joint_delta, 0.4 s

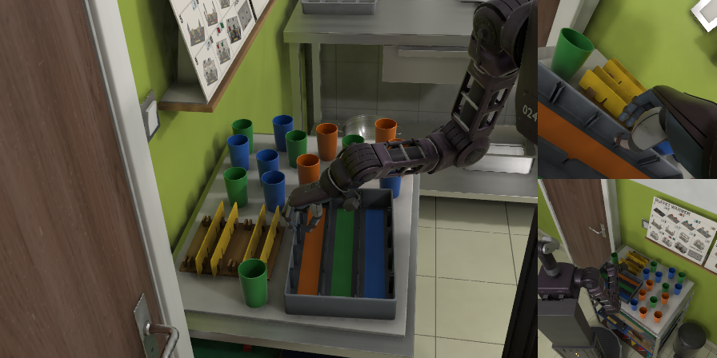R joints -8 16 2 114 -12 -70 40, 423 -296 86, 12 -8 -99, 82 -56 15, 17, tips 12 24 104, 20 53 105, 5 54 105, -8 33 54, -18 34 48. Torso joints 850. Base. Camera 853 618 934, -30 -76 -58, -91 42 -7

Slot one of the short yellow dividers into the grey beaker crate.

R667554507299573534466500t500500500i500500501m500500500r500500501l500500501 B500500500
